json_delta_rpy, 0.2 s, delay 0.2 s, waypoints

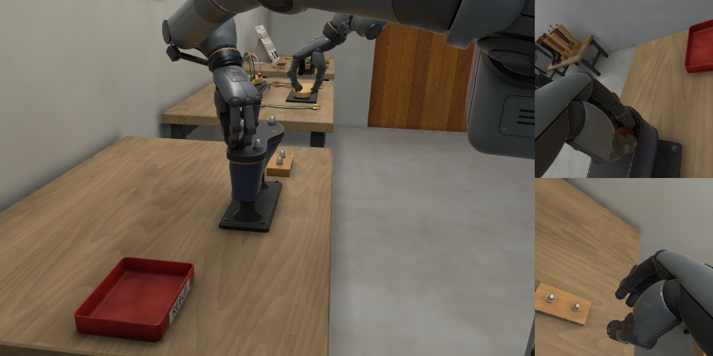R 513 -388 217, 0 0 -100, 100 0 0, 29, tips 17 24 124, 26 69 125, 6 69 125, -13 40 67. L 528 45 176, 0 0 -100, 80 -60 0, 10, tips 16 -34 123, 24 -58 125, 6 -62 125, -14 -43 56. Base. Camera 165 837 416, 33 -88 -34, -93 -35 2

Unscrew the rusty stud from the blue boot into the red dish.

{"right": {"position": {"x": -0.4, "y": 0.0, "z": -0.4}, "grip": 0.30, "thumb": {"thumb_x": 0.1, "thumb_y": -0.1, "thumb_z": 0.1}, "index": {"index_x": 0.3, "index_y": 0.4, "index_z": 0.0}, "middle": {"middle_x": 0.0, "middle_y": 0.2, "middle_z": 0.0}, "ring": {"ring_x": 0.2, "ring_y": -0.7, "ring_z": 0.6}}, "left": {"position": {"x": -0.1, "y": 0.9, "z": 1.8}, "rotation": {"roll": 0.0, "pitch": 0.0, "yaw": 27.5}, "grip": 0.00, "thumb": {"thumb_x": 2.6, "thumb_y": -15.7, "thumb_z": -5.6}, "index": {"index_x": -0.8, "index_y": 9.8, "index_z": -3.4}, "middle": {"middle_x": 0.0, "middle_y": 9.0, "middle_z": -3.4}, "ring": {"ring_x": 0.1, "ring_y": 0.0, "ring_z": -0.1}}, "base": {"forward": 0.0, "left": 0.0, "turn_left": -0.1}}
